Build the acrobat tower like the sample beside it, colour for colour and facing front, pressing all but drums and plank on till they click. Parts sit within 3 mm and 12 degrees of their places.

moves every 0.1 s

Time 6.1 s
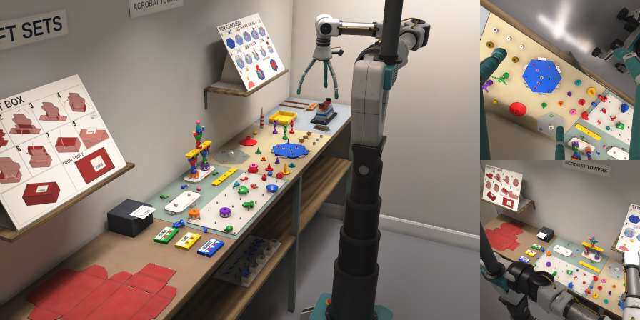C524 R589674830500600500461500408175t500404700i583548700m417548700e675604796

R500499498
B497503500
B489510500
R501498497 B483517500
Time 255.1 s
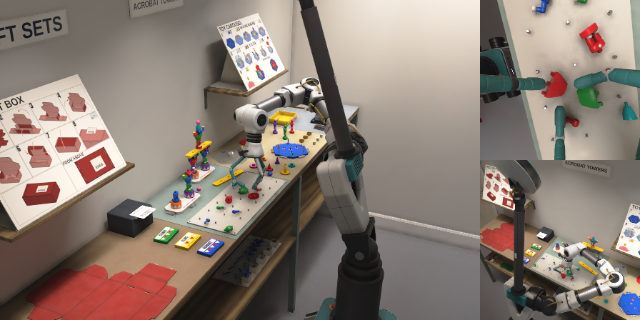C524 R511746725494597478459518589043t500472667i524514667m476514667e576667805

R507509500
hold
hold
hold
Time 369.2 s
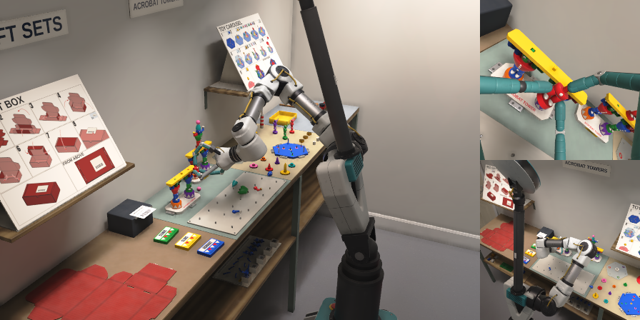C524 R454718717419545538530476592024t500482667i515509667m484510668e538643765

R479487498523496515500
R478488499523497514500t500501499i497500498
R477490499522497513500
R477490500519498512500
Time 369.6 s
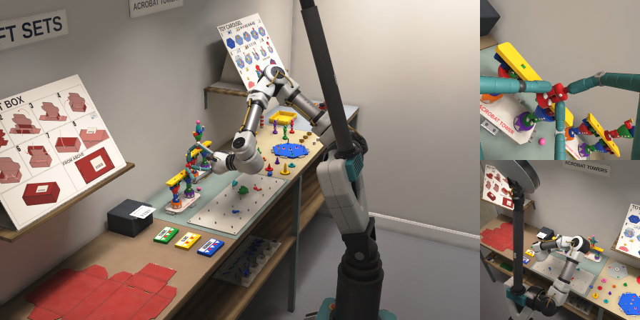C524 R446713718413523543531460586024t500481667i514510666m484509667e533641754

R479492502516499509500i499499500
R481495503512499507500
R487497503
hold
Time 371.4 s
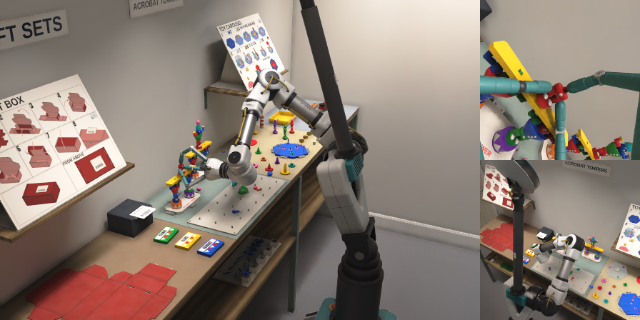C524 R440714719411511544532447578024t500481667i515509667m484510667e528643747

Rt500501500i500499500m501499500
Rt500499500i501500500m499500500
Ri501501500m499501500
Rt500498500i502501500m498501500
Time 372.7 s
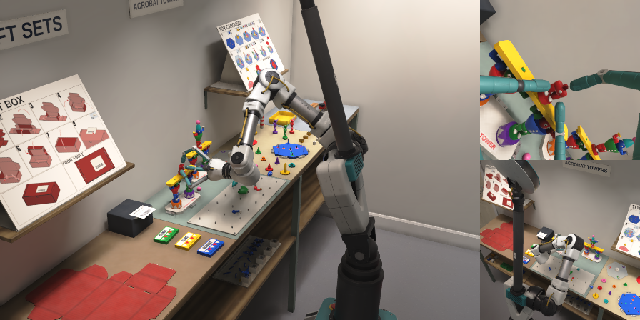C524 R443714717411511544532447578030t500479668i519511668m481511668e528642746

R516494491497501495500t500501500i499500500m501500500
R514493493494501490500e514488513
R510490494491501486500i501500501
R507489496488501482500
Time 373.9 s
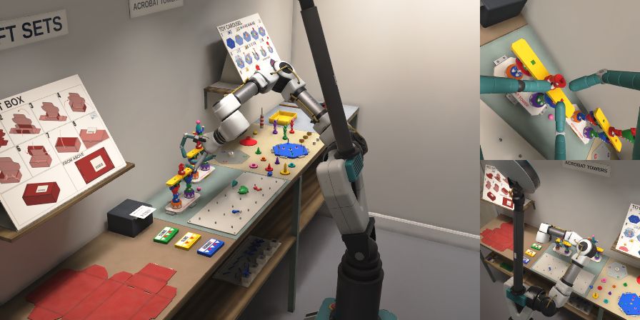C524 R448710715435568533512466593028t500479667i518510668m482511667e540640765

R493491501485503477500
R493491502486503477500
R493493502486503477500
R492493502486503477500
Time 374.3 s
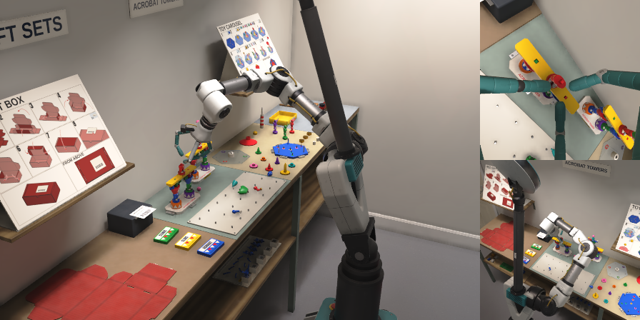C524 R447709715455586523509478597028t500479667i518510668m482511667e537645766

R492495502487503477500
R492497502487503477500
R492498502487503477500
R493501502488503478500
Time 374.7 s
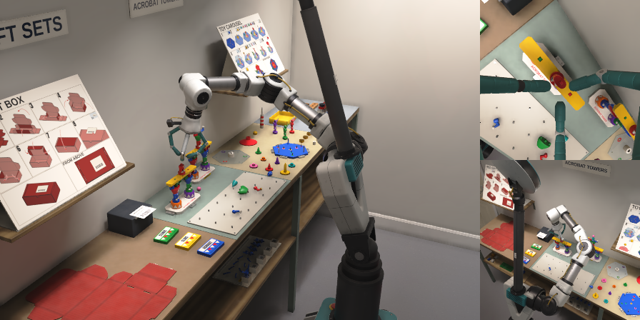C524 R446709716478597511508491599028t500479667i518510668m482511667e531651763

R493504502490503481500
R495508501492503485500
R497511500495502489500
R499509500497502493500
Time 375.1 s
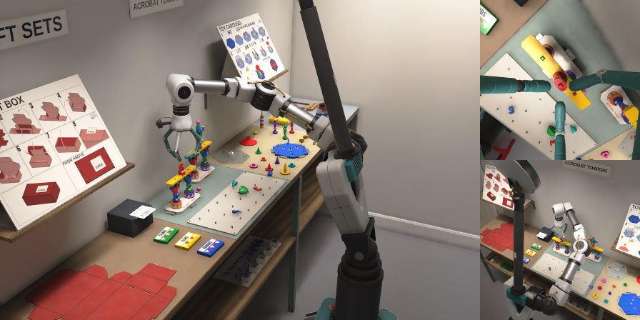C524 R445711716497600501510499599028t500479667i518510668m482511667e525657757

hold
hold
R501499499500500500500
hold
hold
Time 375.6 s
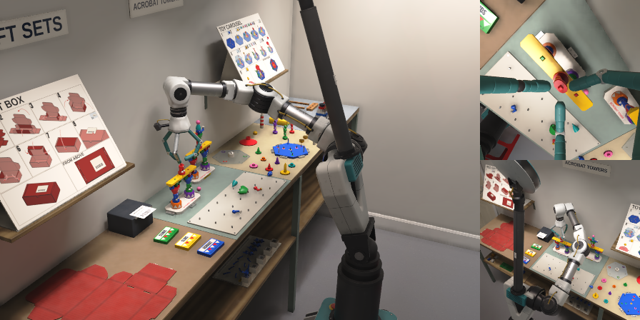C524 R446713716500600500511500599028t500479667i518510668m482511667e523658756

R501507499
R502515499500501500500
R502521500
R501521500
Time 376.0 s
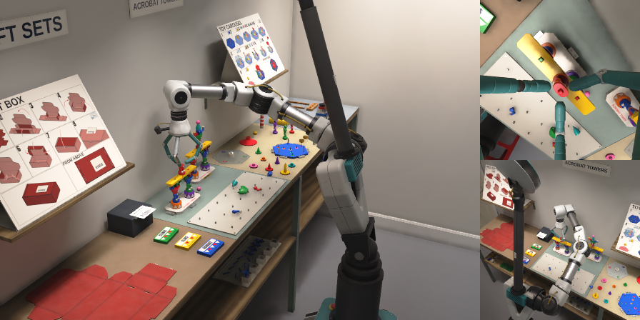C524 R446717716500600500512500599028t500479667i518510668m482511667e523660758

R501515499
hold
hold
Rt500503500i497499500m502498500
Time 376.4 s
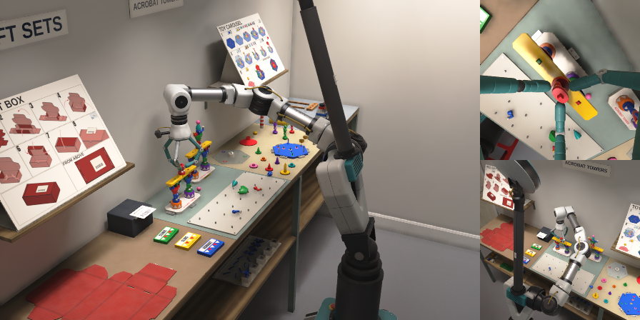C524 R446720716500600500512500599028t500480667i518510668m482510667e523662759

Rt500505500i495498500m504497500
Rt500505500m504497500
Rt500505500i496497500m504498500
Rt500505500i496497500m504498500
Rt500501499i499499499m502499499
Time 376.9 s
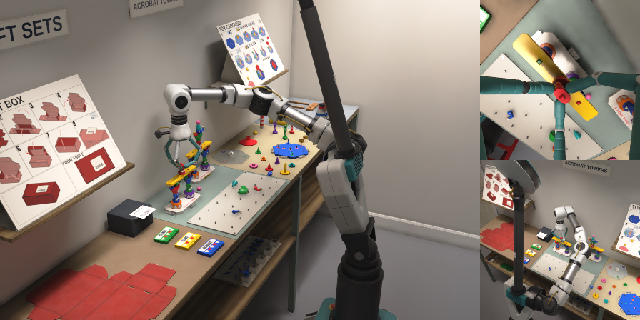C524 R446720716500600500512500599016t500486668i513508668m487507668e523662759

Rt500503497i496498497m504498497
Ri495497496m505497497
hold
Rm504498498
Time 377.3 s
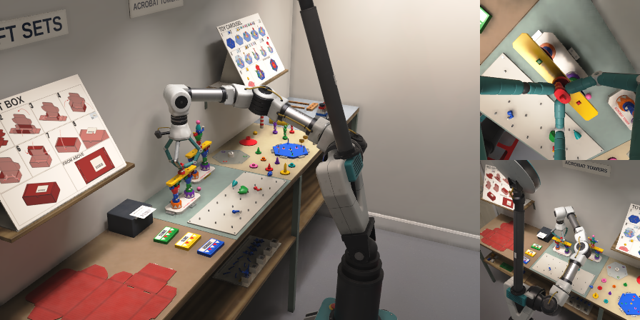C524 R446721716500600500512500599016t500486667i513507667m487507667e523662759

hold
hold
R501493499e499496496
R501487499500501500500
R501483499500503500500
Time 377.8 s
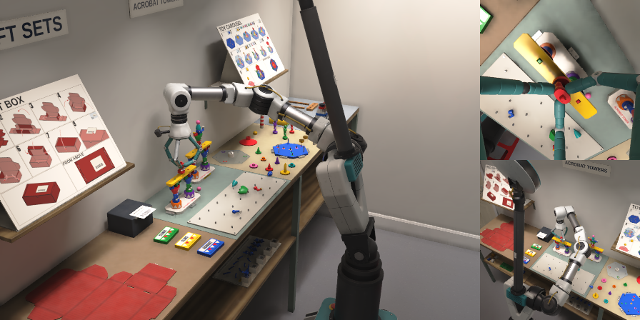C524 R446719716500600500512500599015t500486667i513507667m487507667e524661758

R501483499500507500500
R500486499500512500500
R500488499500517500500
R501490499500521500500
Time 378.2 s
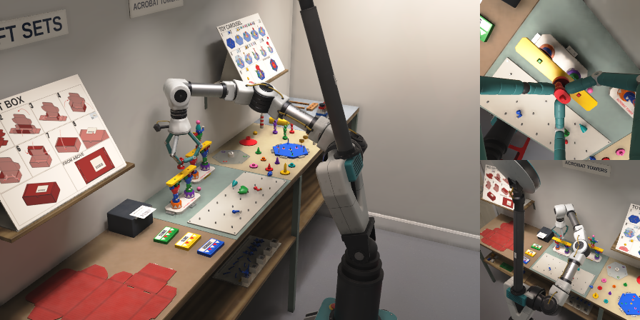C524 R446715716500600500524500597015t500486667i513507667m487507667e524658757

R501491499500524500500
R501493500499525499500
R500494500499526499500
R500495499499526499500
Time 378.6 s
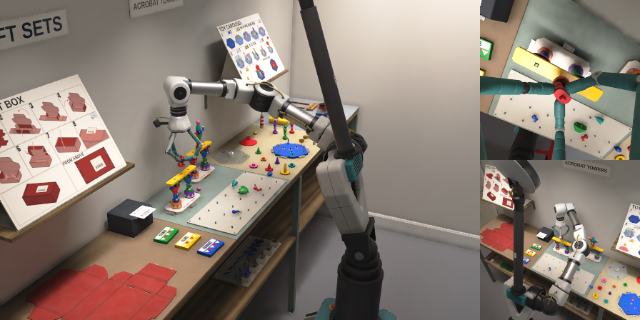C524 R446713716501600499549501587015t500486667i513507667m487507667e524657757

R500495499500526500500i495498498
R501496499500526500500
R501496499500527500500
R501497499500527499500
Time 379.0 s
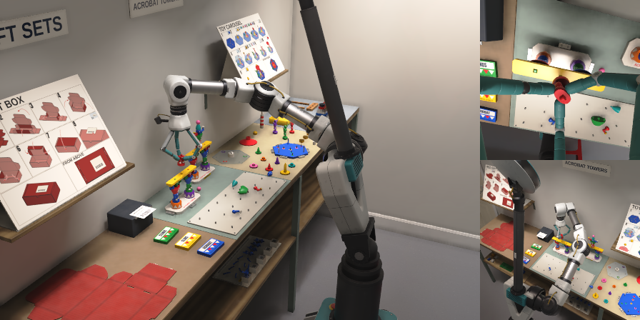C524 R446712716501600498571501570015t500486667i513508667m487507667e524656756

R501497499499527499500
R501497499499526499500
R500498500499526499500
R500498500500527499500
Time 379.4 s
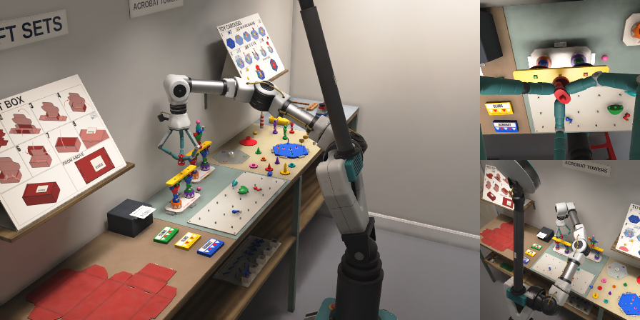C524 R446711716501600497588501548015t500486667i513508667m487507667e525656756

R500498500500527499500
R501498499500527499500
R501498499500526499500t500502499m505498497
R501498499500526499500
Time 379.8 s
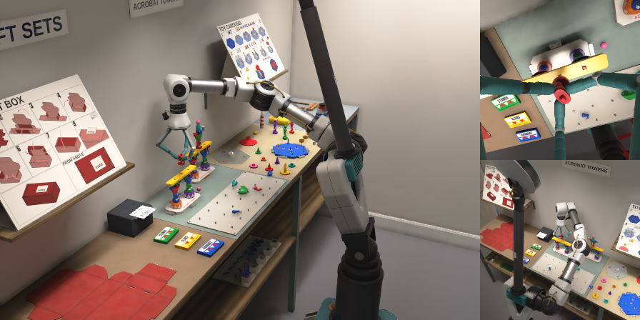C524 R446711717501600496598500521016t500486667i513507667m487507667e525656756

R500498499500526499500e500498497
R500498499500527499500
R501498499500527499500
R501499499499527498500
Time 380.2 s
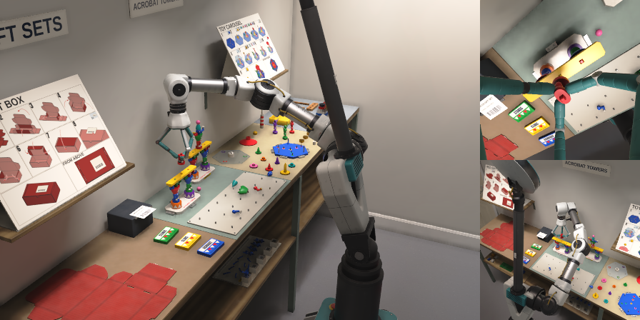C524 R445711717501600496600498493016t500486667i513507667m487507667e525654756

R501500499499526498500
R500500500499526498500
R501499499500526499500
R501499499500527499500
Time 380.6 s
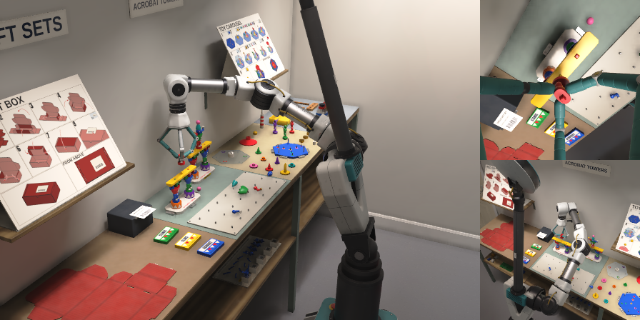C524 R445711717502600494594496466016t500486667i513507667m487507667e525654756

R501499499500527499500
R501499499500527498500
R500500499500526498500
R500500499500526498500
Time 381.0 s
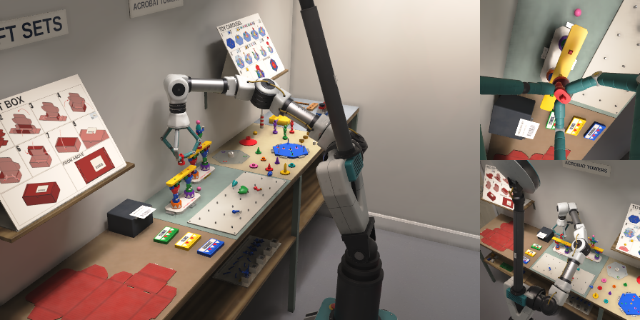C524 R445711717502600494581495441016t500486667i513507667m487507667e526654756

R501500499500526498500
R501500499500526498500
R501500499500527498500
R501501499500527498500
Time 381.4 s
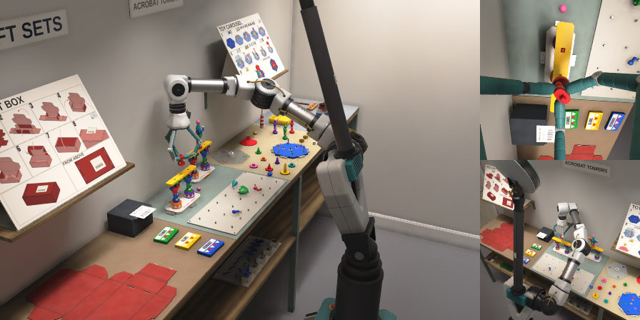C524 R445712717502600493561493421016t500486667i513507667m487507667e526654756

R501501499500527498500
R501502500500526498500
R500502499500526498500
R500503499500526498500e498500498
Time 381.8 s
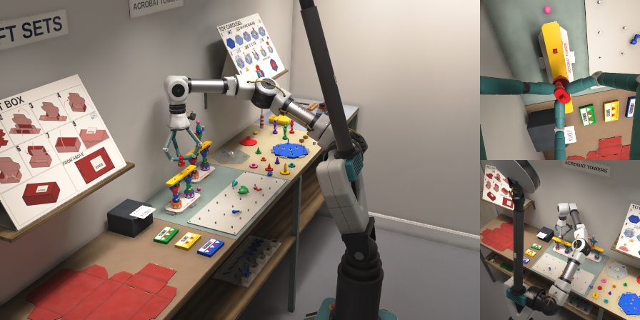C524 R445712717502600492537492408016t500486667i513507667m487507667e526654756

R500504499500526498500
R501505499500524498500
R501506498500522498500
R501508498500518498500
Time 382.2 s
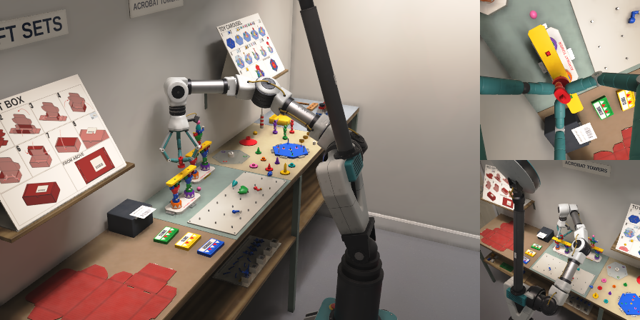C524 R445714717502600492513491401016t500486667i513507667m487507667e526653757

R501510498500514499500
hold
hold
hold
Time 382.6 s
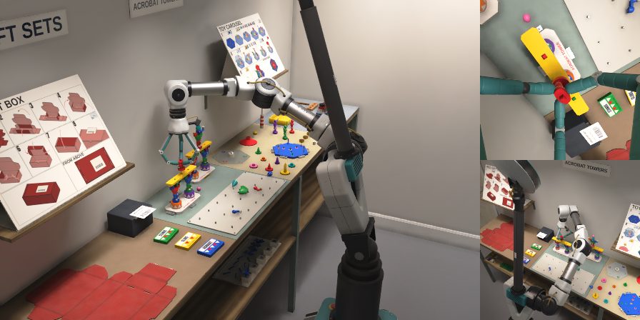C524 R445717717502600491503491400016t500486667i513507667m487507667e526654757

R501500498
hold
hold
R501503498500499500500
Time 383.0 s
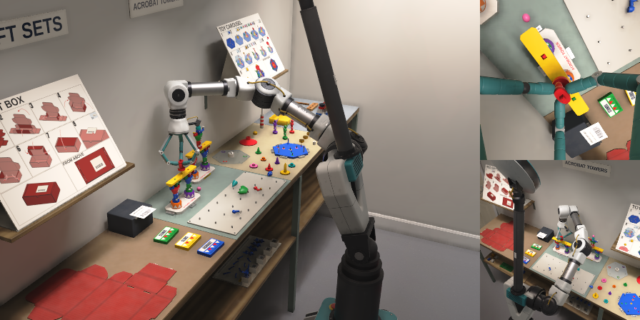C524 R445717717502600491503491400016t500486667i513507667m487507667e526654758

R501506498500498501500
R501509498
R501510499500498501500
hold
